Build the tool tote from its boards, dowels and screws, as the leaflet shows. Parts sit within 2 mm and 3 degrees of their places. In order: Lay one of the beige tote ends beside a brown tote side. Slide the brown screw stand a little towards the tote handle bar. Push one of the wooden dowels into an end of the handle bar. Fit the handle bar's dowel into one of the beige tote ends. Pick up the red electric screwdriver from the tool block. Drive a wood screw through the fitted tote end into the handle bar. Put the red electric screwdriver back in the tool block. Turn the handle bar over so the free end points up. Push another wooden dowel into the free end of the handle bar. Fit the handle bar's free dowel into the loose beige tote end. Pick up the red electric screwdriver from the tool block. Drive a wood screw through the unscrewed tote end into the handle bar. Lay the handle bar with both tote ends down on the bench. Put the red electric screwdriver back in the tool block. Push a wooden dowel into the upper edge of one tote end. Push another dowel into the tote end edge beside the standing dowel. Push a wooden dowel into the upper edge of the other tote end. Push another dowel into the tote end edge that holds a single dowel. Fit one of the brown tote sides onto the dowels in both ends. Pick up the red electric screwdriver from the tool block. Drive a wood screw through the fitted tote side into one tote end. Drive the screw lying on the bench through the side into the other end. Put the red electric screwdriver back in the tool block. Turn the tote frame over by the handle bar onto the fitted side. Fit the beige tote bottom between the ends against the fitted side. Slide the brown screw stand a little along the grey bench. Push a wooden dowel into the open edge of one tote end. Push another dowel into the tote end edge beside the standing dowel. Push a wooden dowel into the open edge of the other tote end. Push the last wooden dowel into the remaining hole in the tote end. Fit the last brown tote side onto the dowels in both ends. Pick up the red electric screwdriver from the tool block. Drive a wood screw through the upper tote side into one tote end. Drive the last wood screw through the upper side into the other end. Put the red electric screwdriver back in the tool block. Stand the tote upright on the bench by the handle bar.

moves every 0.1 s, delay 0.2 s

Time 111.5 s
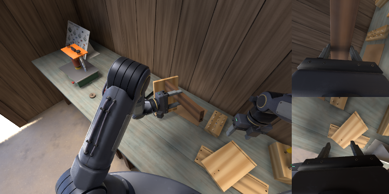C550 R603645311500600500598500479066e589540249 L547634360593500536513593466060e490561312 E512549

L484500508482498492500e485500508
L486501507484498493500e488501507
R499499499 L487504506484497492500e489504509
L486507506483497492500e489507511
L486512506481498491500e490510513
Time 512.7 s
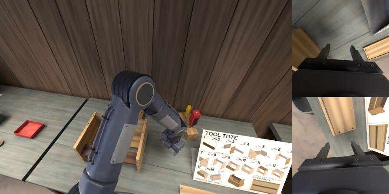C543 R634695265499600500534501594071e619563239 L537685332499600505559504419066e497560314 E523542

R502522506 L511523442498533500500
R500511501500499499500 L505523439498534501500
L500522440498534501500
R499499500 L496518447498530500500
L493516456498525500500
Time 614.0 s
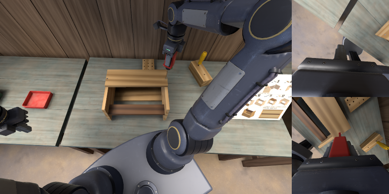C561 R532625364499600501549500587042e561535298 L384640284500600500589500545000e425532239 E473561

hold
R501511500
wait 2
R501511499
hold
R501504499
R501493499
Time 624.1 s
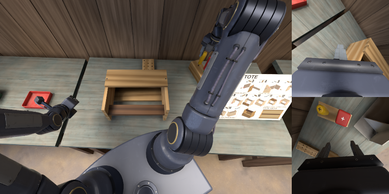C561 R587643384502600501569500428066e563548319 L415656326495564577570448548000e412543257 E473561

R456489473500475500500 L511501489523494475500
R457490473500476500500 L504500486523493474500
R464492477500479500500 L499501483522492474500
R468493481499480501500 L495502483520493477500
R465492479499479501500 L492502484518494479500
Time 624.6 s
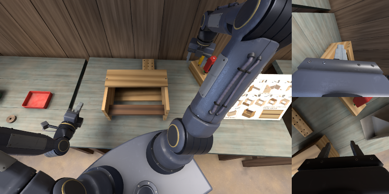C561 R565639372501600501594499465066e560538305 L421658321506523597527406521000e383574262 E473561

R466491478499479500500 L492502486514495484500e480544491
R468492479500480500500 L494501489510496489500
R471494482500482501500 L497500494505498494500
R472494483499483501500 L499500498502499498500
R474493484499483500500 L500500499
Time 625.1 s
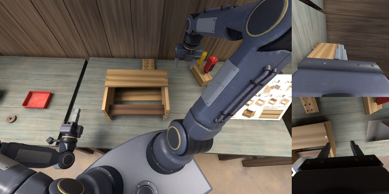C561 R547635361500600501600500501066e561535296 L418658315501500600500400500000e373594257 E473561

R475494485500482500500
R476494485500482501500
R478495485499482501500
R480495487499483500500
R486496491500487500500
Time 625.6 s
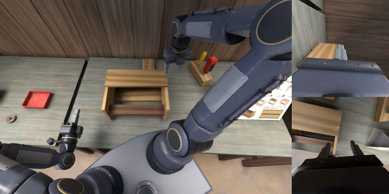C561 R534632354500600500594500534066e561534292 L418659315500500600500400500000e372595257 E473561

R492498494500492500500
hold
hold
hold
hold
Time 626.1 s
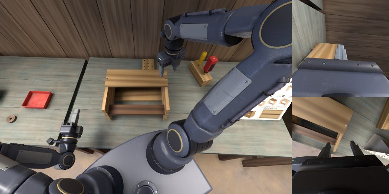C561 R530631351500600499589500546066e561533291 L418659315500500600500400500000e372595257 E473561

hold
R501500500 L501499500
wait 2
R501499499 L501499499
hold
B499499500
B496494500
B489486500
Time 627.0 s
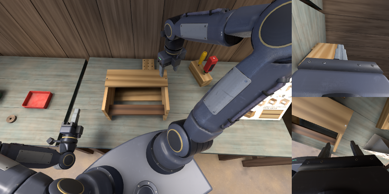C561 R530631351500600499589500545066e561533291 L418658315500500600500400500000e373595257 E473561

B482476500
B476468499
B470461499
B465454500
B462450500
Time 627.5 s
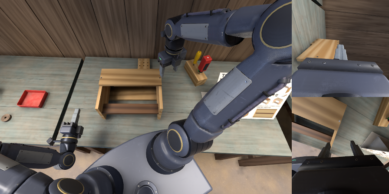C561 R531631351501600499589500545066e565533290 L419658315500500600500400500000e376595257 E473561

B460447499
B459446499
B460447499
B462450500
B464452500
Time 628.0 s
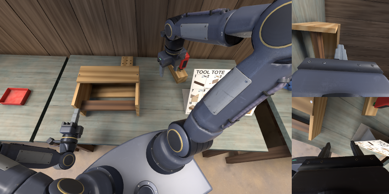C561 R530631351500600499589500545066e564533290 L418658315500500600500400500000e375595257 E473561

B468458499
B474466499
B480473500
B487483500
B493492500
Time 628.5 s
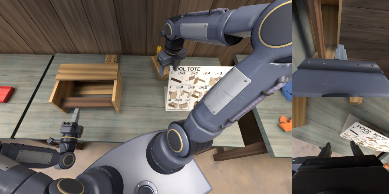C561 R530631351500600499589500545066e561533291 L418658316500500600500400500000e373595258 E473561

hold
hold
hold
hold
hold
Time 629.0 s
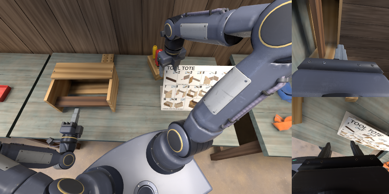C561 R530631351500600499589500546066e561533291 L418659315500500600500400500000e373595258 E473561

hold
hold
L498509503500500500516
L495519507500500500533
L492528510
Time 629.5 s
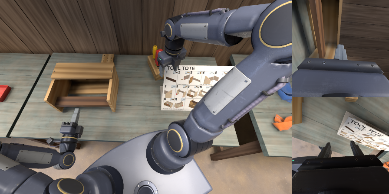C561 R530631351500600499589500545066e561533291 L418660316500500600500400500000e372596258 E473561

L490532511500500500540
L491532511500499500540
L492529510500499500534
L492528510
L492527511
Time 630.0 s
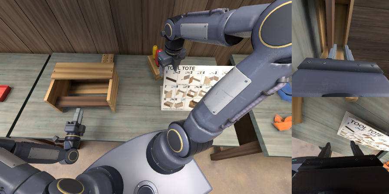C561 R530631351500600499589500545066e561533291 L413676322500500600500400500039e372610261 E473561

L495517513e505512509
L498506514
L500500509
hold
hold
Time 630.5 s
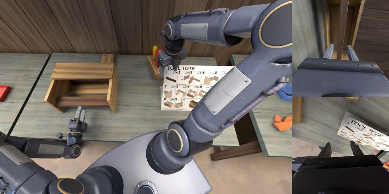C561 R530631351500600499589500545066e561533291 L411684328500500600500400500044e374615264 E473561

hold
hold
L501499511
L501499523
L501500531
L500500532
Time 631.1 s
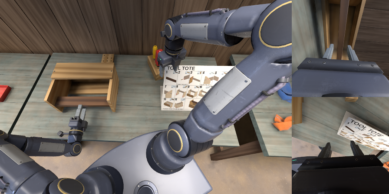C561 R530631351500600499589500545066e561533291 L411683333500500600500400500044e375615266 E473561

L500499528
L500499521
L501499511
hold
hold
